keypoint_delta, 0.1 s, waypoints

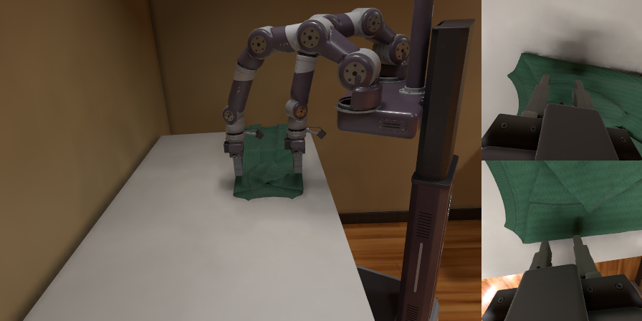R 165 585 1237, 0 100 0, 6 0 100, 38. L -55 585 1252, 0 100 1, 6 -1 100, 38. Base. Camera 657, -3 40 92, 100 8 0

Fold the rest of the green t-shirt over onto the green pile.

R492515462499500499499501499 L495517463501500493501499502 B500501500
